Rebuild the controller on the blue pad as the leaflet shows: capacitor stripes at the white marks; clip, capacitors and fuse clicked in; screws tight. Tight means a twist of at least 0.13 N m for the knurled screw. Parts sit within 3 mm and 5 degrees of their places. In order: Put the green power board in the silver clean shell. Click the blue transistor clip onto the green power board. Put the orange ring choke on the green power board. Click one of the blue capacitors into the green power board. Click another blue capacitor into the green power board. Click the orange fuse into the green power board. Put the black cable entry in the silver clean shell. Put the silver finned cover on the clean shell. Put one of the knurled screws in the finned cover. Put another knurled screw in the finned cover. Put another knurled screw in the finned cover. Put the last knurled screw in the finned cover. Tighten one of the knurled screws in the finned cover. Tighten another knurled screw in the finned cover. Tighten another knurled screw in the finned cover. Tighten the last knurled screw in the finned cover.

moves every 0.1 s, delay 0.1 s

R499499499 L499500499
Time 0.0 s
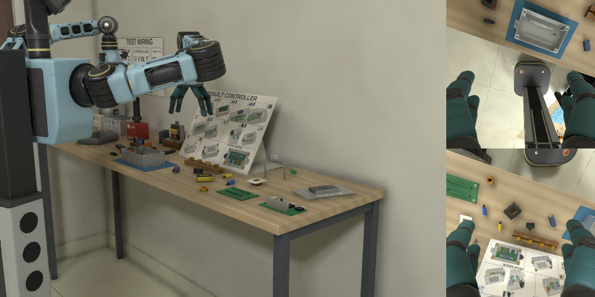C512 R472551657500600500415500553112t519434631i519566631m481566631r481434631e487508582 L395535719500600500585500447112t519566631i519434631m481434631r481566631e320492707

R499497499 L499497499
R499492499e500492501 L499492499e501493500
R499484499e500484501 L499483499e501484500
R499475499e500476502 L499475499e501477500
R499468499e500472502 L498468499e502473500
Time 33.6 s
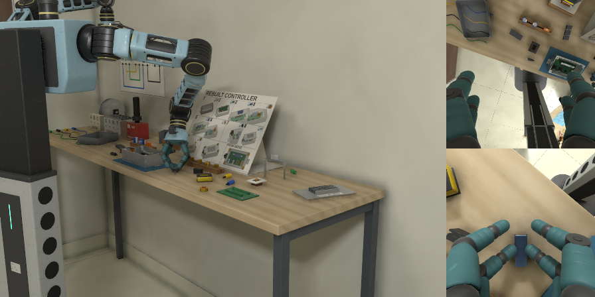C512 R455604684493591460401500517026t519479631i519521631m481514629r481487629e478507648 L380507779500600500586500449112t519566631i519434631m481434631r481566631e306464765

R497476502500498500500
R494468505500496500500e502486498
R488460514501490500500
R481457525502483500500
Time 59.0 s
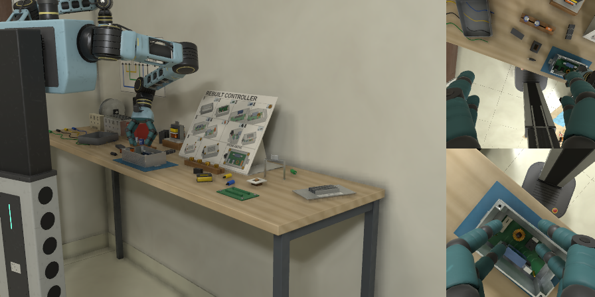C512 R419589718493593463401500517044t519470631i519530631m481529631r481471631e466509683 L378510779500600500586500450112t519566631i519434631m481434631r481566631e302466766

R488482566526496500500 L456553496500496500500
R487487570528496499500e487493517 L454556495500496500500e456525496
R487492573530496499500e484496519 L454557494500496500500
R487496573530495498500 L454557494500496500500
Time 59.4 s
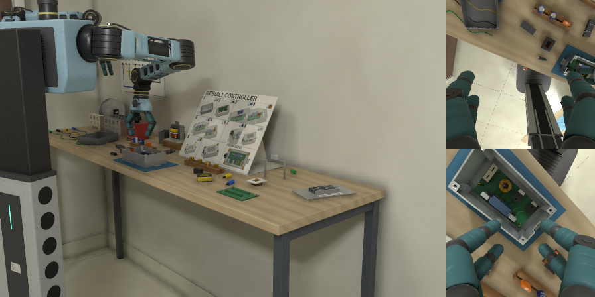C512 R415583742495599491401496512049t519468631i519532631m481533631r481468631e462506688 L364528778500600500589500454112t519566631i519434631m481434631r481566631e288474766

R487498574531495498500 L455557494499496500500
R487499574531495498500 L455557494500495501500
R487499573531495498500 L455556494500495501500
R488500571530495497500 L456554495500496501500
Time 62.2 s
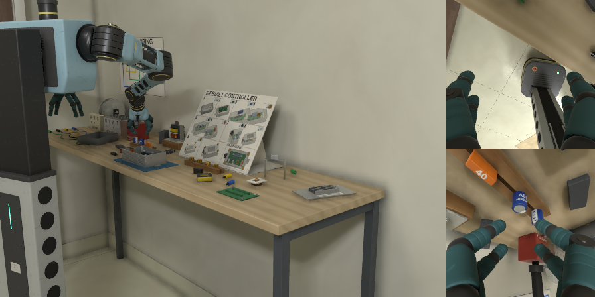C512 R408590797498581559400500497036t519474631i519526631m481527631r481474631e442517701 L332568775500600500593500463112t519566631i519434631m481434631r481566631e261494754

R501514498t500498501i500504501m500503501r500496501
R500510498m500504501
R500507498
hold
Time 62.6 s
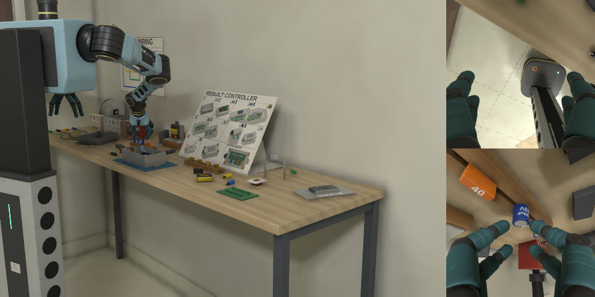C512 R408596796497581558400500496027t519478631i519521630m481521630r481479630e440520701 L332568775500600500593500463112t519566631i519434631m481434631r481566631e261494754

hold
hold
hold
Rt500505500i500495500m500495500r500505500
hold
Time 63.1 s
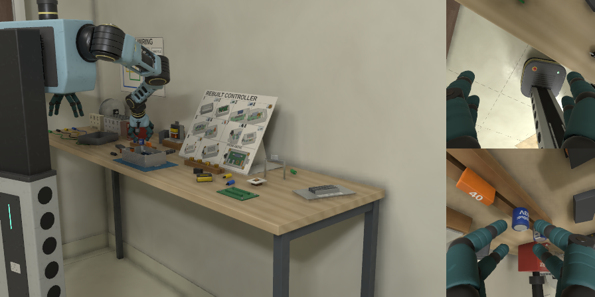C512 R408597796497581559400500496033t519476631i519524631m481524631r481476631e440520701 L332568775500600500593500463112t519566631i519434631m481434631r481566631e261494754

Rt500505500i500495500m500495500r500505500
Rt500505500i500495500m500495500r500505500
Rt500505500i500495500m500495500r500505500
Rt500505500i500495500m500495500r500505500
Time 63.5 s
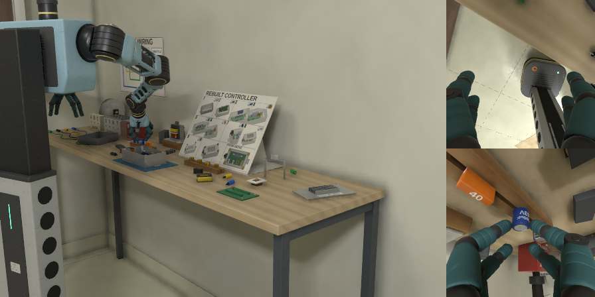C512 R408597796497581559400500496021t519482631i519519631m481519631r481481631e440520701 L332568775500600500593500463112t519566631i519434631m481434631r481566631e261494754

Rt500499500i500501500m500495500r500505500
Rm500495500r500505500
Rm500495500r500505500
Ri500499500m500495500r500505500
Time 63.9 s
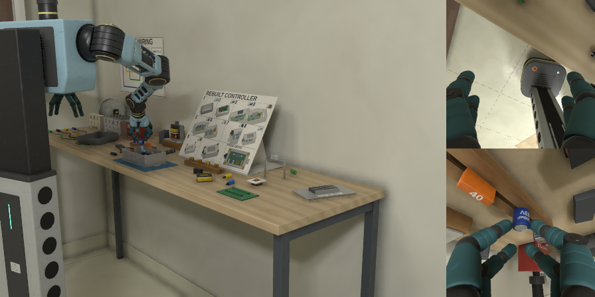C512 R408597796497581559400500496021t519482631i519519631m481512631r481487631e440520701 L332568775500600500593500463112t519566631i519434631m481434631r481566631e261494754

Rm500495500r500505500
Rm500495500r500505500
Rt500501500i500498500m500497500r500503500
Rt500513495i500480492m500483491r500517491
Rt500524488i500465480m500468477r500531477
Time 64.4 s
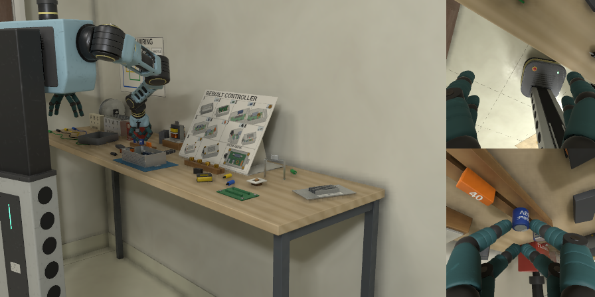C512 R408597796497581559400500496021t519482631i519519632m481507631r481493631e440520701 L332568775500600500593500463112t519566631i519434631m481434631r481566631e261494754

Rt500531482i500456468m500460465r500540465
Rm500462466r500538466
Rt500528484
Rr500537467
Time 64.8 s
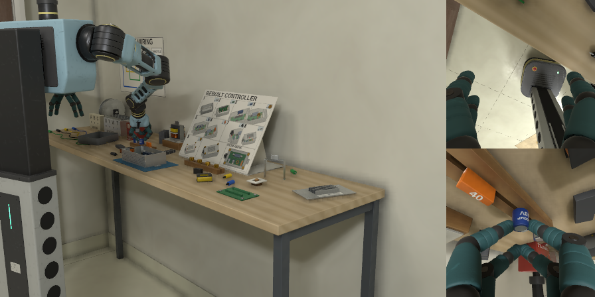C512 R408597796497581559400500496015t519485630i519516631m481505630r481495630e440520701 L332568775500600500593500463112t519566631i519434631m481434631r481566631e261494754

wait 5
R501498498
R501496498
R501492499
R500487499
R498480496500498499500
R495472492499494499500
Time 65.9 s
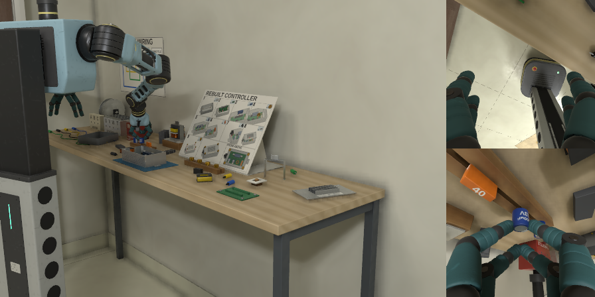C512 R408595796498581559400500496015t519485630i519516631m481505630r481495630e441519701 L332568775500600500593500463112t519566631i519434631m481434631r481566631e261494754

R489469482496486498500
R480468469493475497500e522473495
R471473454491463497500
R463481443490453497500
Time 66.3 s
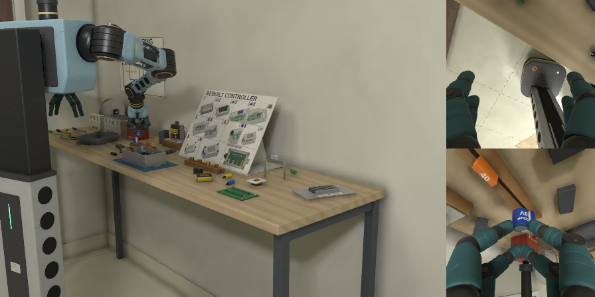C512 R405586792492583555401502483015t519485629i519516631m481505630r481495630e447513700 L332568775500600500593500463112t519566631i519434631m481434631r481566631e261494754

R459488436492446499500
R456492434495443502500
R456494434499443506500
R457494436502445509500e511514486
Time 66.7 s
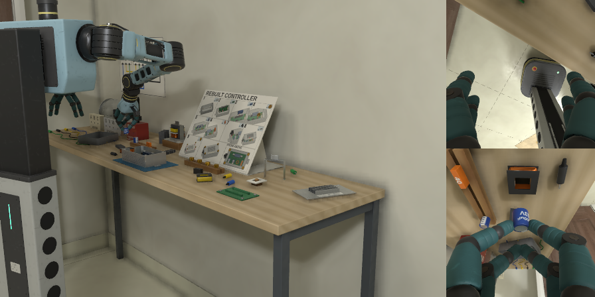C512 R391581772468588536426501433015t519485629i519516631m481505630r481495630e454508696 L332568775500600500593500463112t519566631i519434631m481434631r481566631e261494754

R463494444503453510500e507514489
R471495456503464510500
R481496471503476507500 L500499499
hold
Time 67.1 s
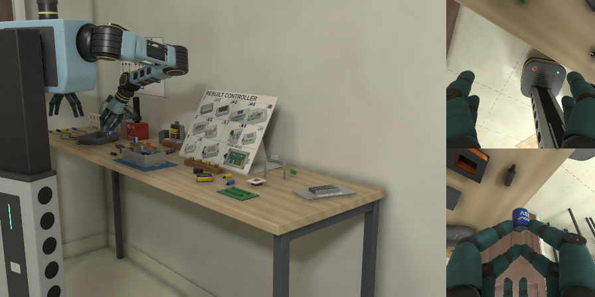C512 R379580755448584516468498405015t519485629i519516631m481505630r481495630e457512691 L332568775500600500593500463112t519566631i519434631m481434631r481566631e261494754

R496499493501494502500
hold
hold
hold
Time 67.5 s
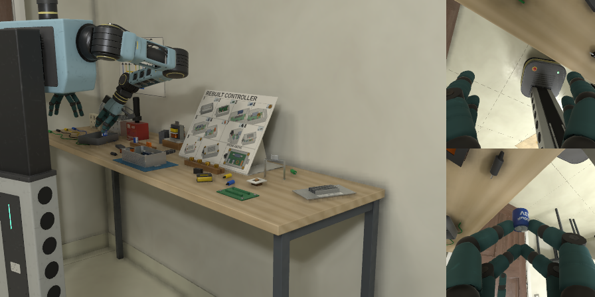C512 R375579750442581509483499401015t519485629i519516631m481505630r481495630e457514691 L332568776500600500593500463112t519566631i519434631m481434631r481566631e261494754

R500499498
B504493500
B510481500
Rt500527485i500457467 B517469501
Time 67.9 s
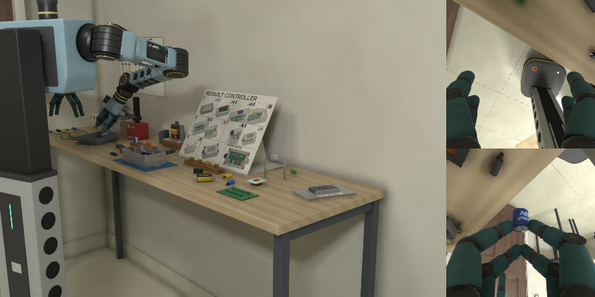C512 R376579750443581509484499401015t519485629i519516631m481505630r481495630e459514690 L333568775501600500593499464112t519566631i519434631m481434631r481566631e262494754

B523459501
R505500499500500501500 B526452501
B528449501
B528450501
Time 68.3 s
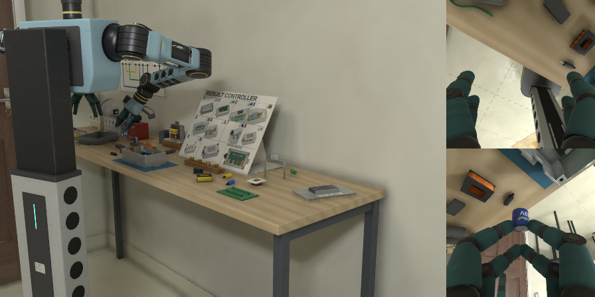C512 R399579749442581509484499401015t519485629i519516631m481505630r481495630e478514690 L356568775500600500593500464112t519566631i519434631m481434631r481566631e282493754

B525454501
B520462500
R498499498 B514473500
B507486500
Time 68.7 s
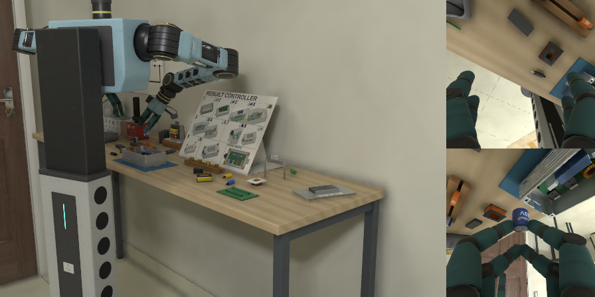C512 R418579748442581509484499401015t519485629i519516631m481505630r481495630e500514690 L375568774500600500593500464112t519566631i519434631m481434631r481566631e303494752

hold
hold
hold
hold
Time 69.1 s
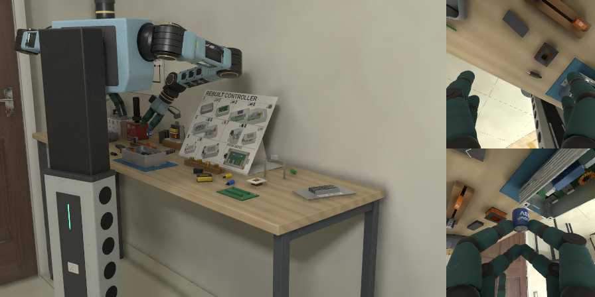C512 R421579748442581509484499401015t519485629i519516631m481505630r481495630e504514689 L377568774500600500593500464112t519566631i519434631m481434631r481566631e307494751

hold
hold
hold
hold
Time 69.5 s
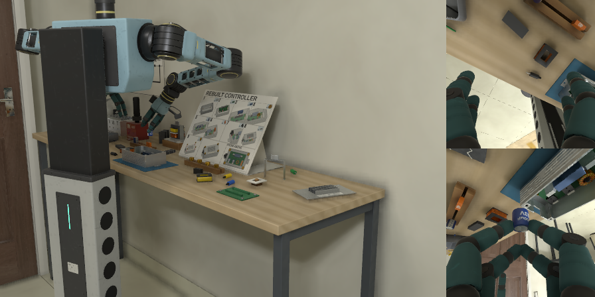C512 R422579748442581509484499401015t519485629i519516631m481505630r481495630e504514689 L379568774500600500593500464112t519566631i519434631m481434631r481566631e307494752

hold
hold
hold
R500500498
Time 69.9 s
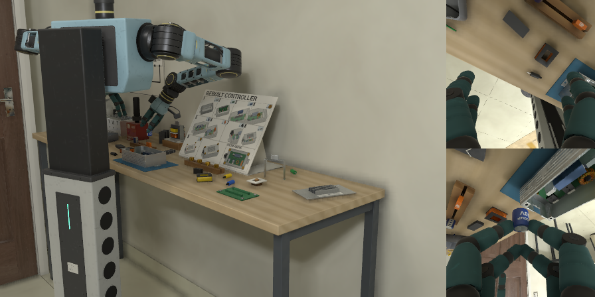C512 R421579748442581509484499401015t519485629i519516631m481505630r481495630e504514689 L378568774500600500593500464112t519566631i519434631m481434631r481566631e307494752

R496502494500498500500
R490504489500496500500
R482509480500492500500
R474514471500489500500
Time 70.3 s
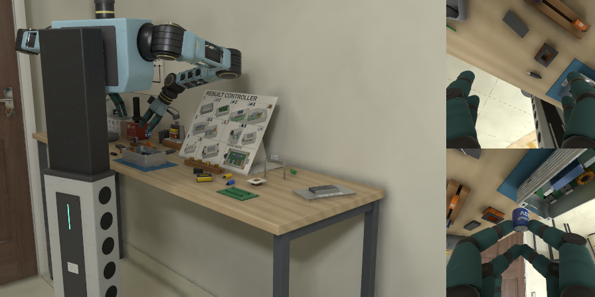C512 R420580746442581507487499401015t519485629i519516631m481505630r481495630e504515690 L378568774500600500593500464112t519566631i519434631m481434631r481566631e307494752

R469518465500487500500
R468518464500487500500e486510508
R473515470500489500500
R480510478500492500500
